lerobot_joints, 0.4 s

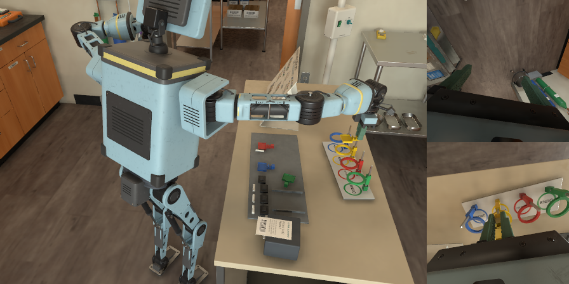R joints 103 61 -94 41 93 -88 -146, 485 -662 148, -1 0 -100, -81 -59 1, 13. L joints 138 79 -113 130 91 -102 52, 336 401 246, 8 22 -97, -6 97 21, 110. Torso joints 498. Base. Camera -784 -903 992, 62 50 -60, 62 -79 -1
{"right_j1.pos": 102.6, "right_j2.pos": 61.2, "right_j3.pos": -94.4, "right_j4.pos": 41.5, "right_j5.pos": 93.1, "right_j6.pos": -87.8, "right_j7.pos": -145.8, "right_grip.pos": 12, "left_j1.pos": 138.0, "left_j2.pos": 78.7, "left_j3.pos": -113.0, "left_j4.pos": 130.1, "left_j5.pos": 91.0, "left_j6.pos": -101.6, "left_j7.pos": 51.7, "left_grip.pos": 100, "t1.pos": 498.1, "forward.pos": 0.0, "left.pos": 0.0, "turn_left.pos": 0.0}

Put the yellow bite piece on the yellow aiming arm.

{"right_j1.pos": 102.1, "right_j2.pos": 60.6, "right_j3.pos": -94.3, "right_j4.pos": 40.4, "right_j5.pos": 93.2, "right_j6.pos": -87.5, "right_j7.pos": -146.3, "right_grip.pos": 0, "left_j1.pos": 138.0, "left_j2.pos": 78.6, "left_j3.pos": -113.1, "left_j4.pos": 130.0, "left_j5.pos": 91.0, "left_j6.pos": -101.6, "left_j7.pos": 51.7, "left_grip.pos": 100, "t1.pos": 498.1, "forward.pos": 0.2, "left.pos": 0.1, "turn_left.pos": 0.0}
